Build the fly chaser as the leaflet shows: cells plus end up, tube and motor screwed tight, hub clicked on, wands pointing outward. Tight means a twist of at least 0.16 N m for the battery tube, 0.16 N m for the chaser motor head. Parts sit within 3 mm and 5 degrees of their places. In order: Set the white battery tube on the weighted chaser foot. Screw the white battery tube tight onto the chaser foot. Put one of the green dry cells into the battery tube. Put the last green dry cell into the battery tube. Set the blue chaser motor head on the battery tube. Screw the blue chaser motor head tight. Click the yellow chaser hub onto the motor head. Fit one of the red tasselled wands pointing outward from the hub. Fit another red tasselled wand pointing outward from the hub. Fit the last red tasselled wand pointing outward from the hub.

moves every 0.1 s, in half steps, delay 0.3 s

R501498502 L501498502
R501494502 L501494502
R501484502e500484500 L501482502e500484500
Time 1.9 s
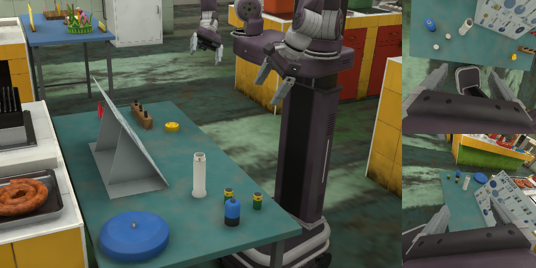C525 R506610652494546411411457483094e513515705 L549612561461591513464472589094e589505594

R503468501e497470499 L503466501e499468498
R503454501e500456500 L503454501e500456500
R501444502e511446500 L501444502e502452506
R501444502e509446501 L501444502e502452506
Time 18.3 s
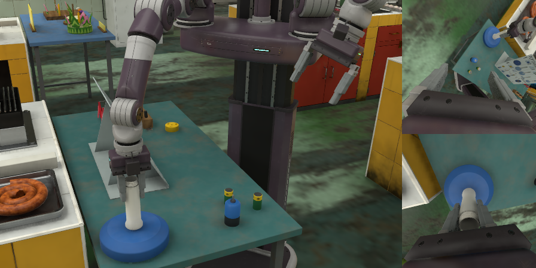C525 R458657493500600500597500525037e471551538 L564584489459591493426472561094e584478536

R496502495501618502500
R496502495501618502500
R496502495501616502500
R496502495503616501500
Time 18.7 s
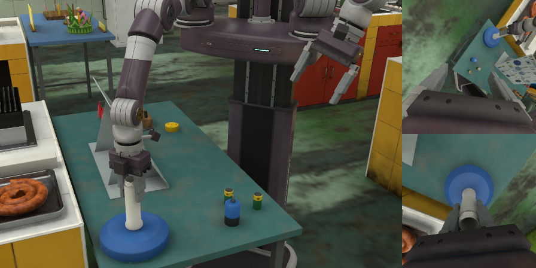C525 R459658492500600500583500444037e471551538 L564584489459591493426472561094e584478536

R494502496503616501500
R495502498503618501500
R495502498503618501500
R495502498503618501500
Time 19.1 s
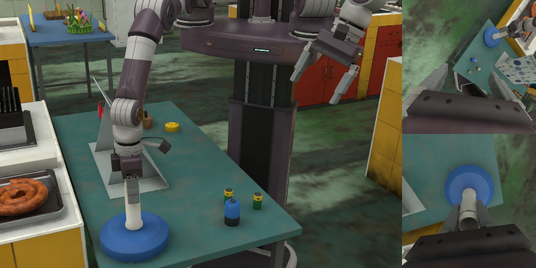C525 R459658492500600500514500401037e471551538 L564584489459591493426472561094e584478536

R495502498503616501500
R496502500503616501500
R496502500503616501500
R496502500503610501500
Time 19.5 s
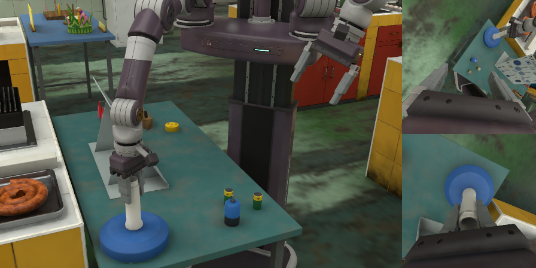C525 R459658492500600499436499423037e471551538 L564585489459591493426472561094e584478536

R497502499503572501500
hold
R497502499502506499500
hold
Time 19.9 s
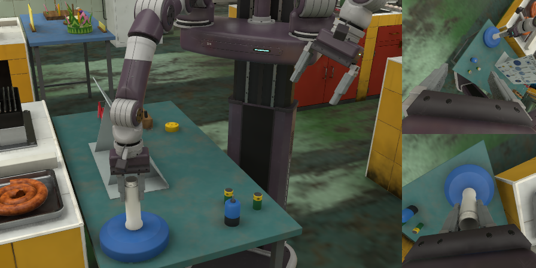C525 R458658492500600499401500485037e471551538 L564585489459591493426472561094e584478536

hold
R497502499502500499511
hold
R499502503
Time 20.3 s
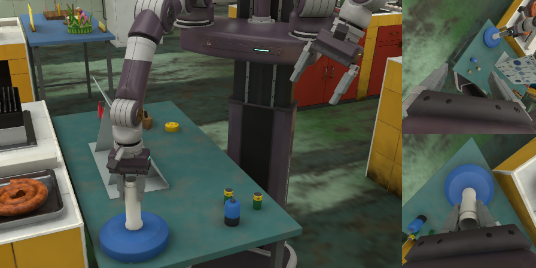C525 R458658492500600500400500507037e471551538 L564585489459591493426472561094e584478536

R500498504500500500500
R502496506500492500500
R502498506500454500500
R501498504497412499500
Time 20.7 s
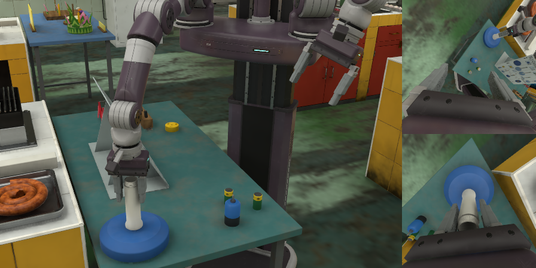C525 R458658491500600501400500507048e471552539 L564585488459591493426472561094e584478536

R498498501497388499500
R498498501499384498500
R499498503499384498500
R500498504499384498500
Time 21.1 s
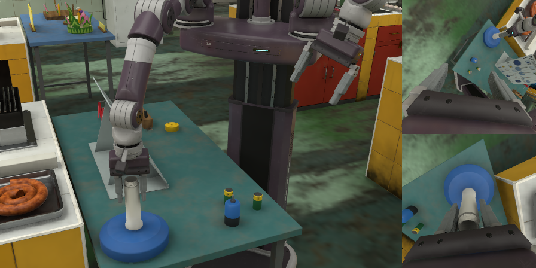C525 R458658492500600500403500475048e471552538 L564585489459591493426472561094e584478536

R499498503499384498500
R501498502499384498500
R501498502499384498500
R501498502499384498500
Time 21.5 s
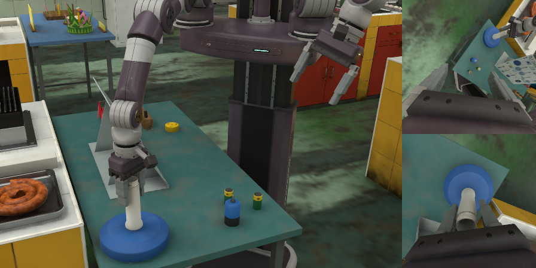C525 R458658492500600500453500412048e471552539 L564585489459591493426472561094e584478536

R501498502499384498500
R499498503497384499500
R499498503497384499500
R500498504500384500500
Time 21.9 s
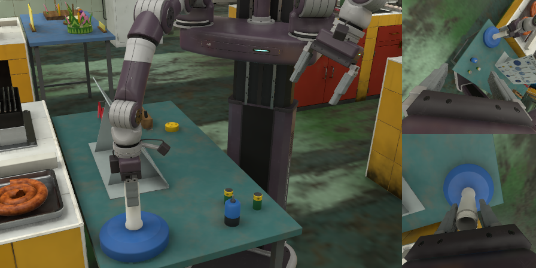C525 R458658492500600500534500406048e471552539 L564585489459591493426472561094e584478536

R501498502500384500500
R501498502499384498500
R501498502499384498500
R499498503499382498500
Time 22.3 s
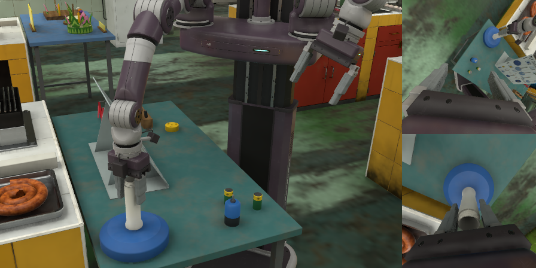C525 R458658492500600500593500463048e471552539 L564585489459591493426472561094e584478536

R499498503497384499500
R500498504497384499500
R501498502498384501500
R501498502500384500500
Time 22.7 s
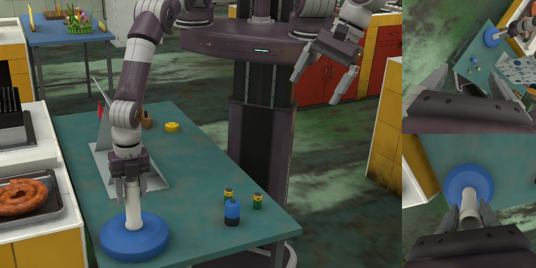C525 R458658491500600500594500534048e471552539 L564585489459591493426472561094e584478536

R499498503499384498500
R499498503499384498500
R499498503497384499500
R501498504497384499500
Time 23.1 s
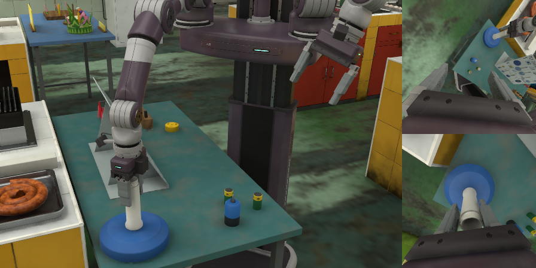C525 R458658492500600500537500593048e471552539 L564585489459591493426472561094e584478536

R501498504499384498500
R501500502500392500500
R499498503500430500500
hold
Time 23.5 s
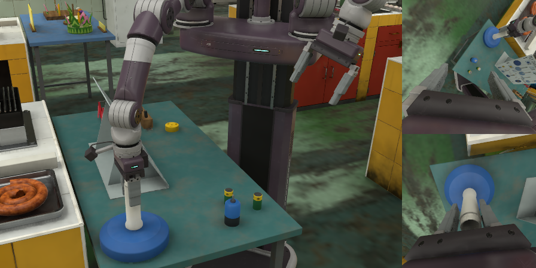C525 R458658492500600500447500585048e471552539 L564585489459591493426472561094e584478536

R499498503
R501500502499500498479
R501498502
hold
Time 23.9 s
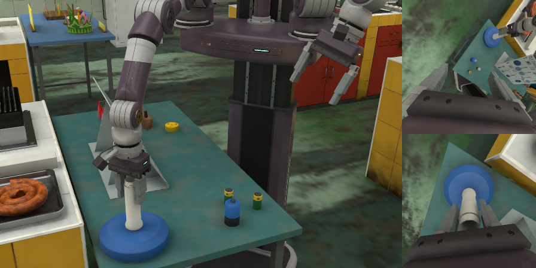C525 R458658492500600501412499547048e471552539 L564585489459591493426472561094e584478536

hold
R497496499498508501500
R497496499499548503500
R497496499499590503500
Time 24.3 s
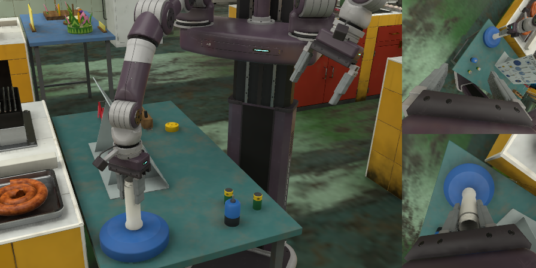C525 R458658492501600501412500547037e471553539 L564585489459591493426472561094e584478536

R497496499501612502500
R499496498501616504500
R499496498501618504500
R499496498503618503500
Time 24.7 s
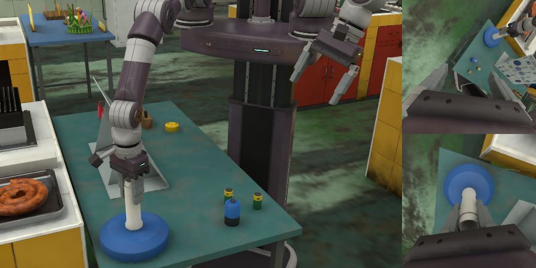C525 R458658492501600501424500565036e471553539 L564585489459591493426472561094e584478536

R499496498503618503500
R499496498503618503500
R499498498503618503500
R499498496504618500500
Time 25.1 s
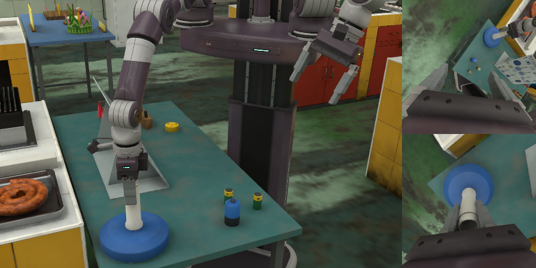C525 R458659492501600499496501600036e471552539 L564584489459591493426472561094e584478536

R499498496504618500500
R499498496502618499500e498502494 Le500498500
R498498494502618499500
R498498494502618499500
